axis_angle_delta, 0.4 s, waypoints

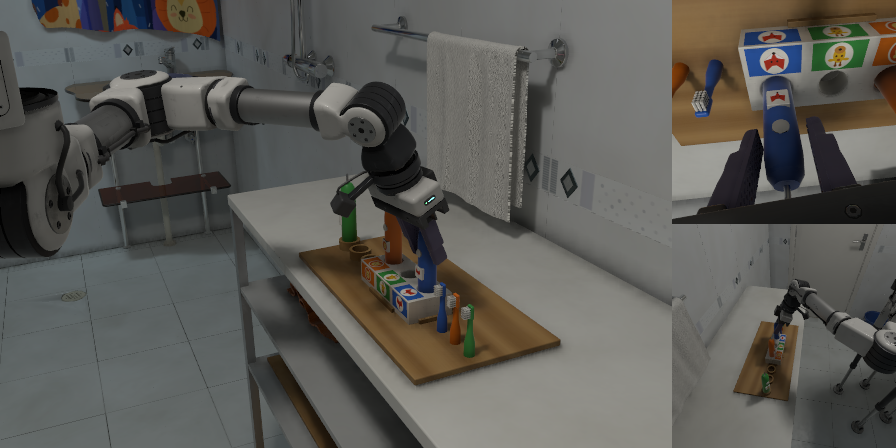R 738 -138 109, 38 -9 -92, 22 98 0, 37. Camera 16 -715 507, 64 68 -36, 71 -70 -4

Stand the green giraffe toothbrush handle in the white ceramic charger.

position: -2.9 1.5 0.3; rotation: -0.61 0.01 -0.79 0.7
